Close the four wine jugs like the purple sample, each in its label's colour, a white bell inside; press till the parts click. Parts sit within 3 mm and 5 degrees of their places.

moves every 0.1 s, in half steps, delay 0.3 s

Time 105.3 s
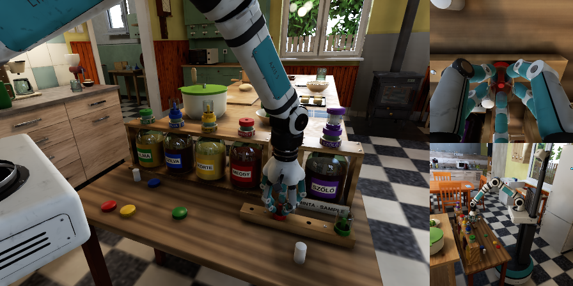C523 R544602382500600500478500598035t500473647i524492647m514520647r485520647l476492647e486462347

R498498499t500535474i456513460m473462459r527462459l543515460
Rt500534475
Rl543515461
R498498499
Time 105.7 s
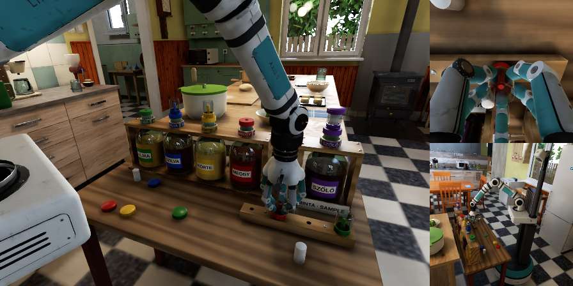C523 R544602382500600500478500598029t500477645i522495645m512518645r487519646l478492645e486462347

hold
R498496499
R500480500
R500460500i456511461l542516460
R498438504
R498422510
R495412526
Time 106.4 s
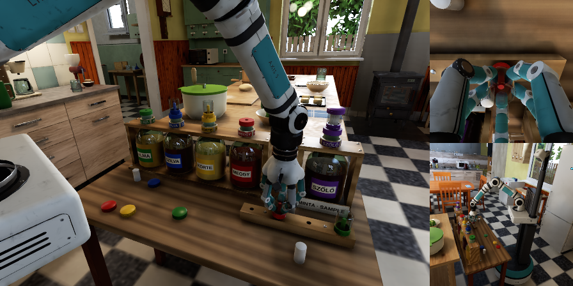C523 R544600383500600500478500598029t500477645i522494645m512518646r487519646l478492645e486461347

R492408543
R491408551
R489410554
R486412557
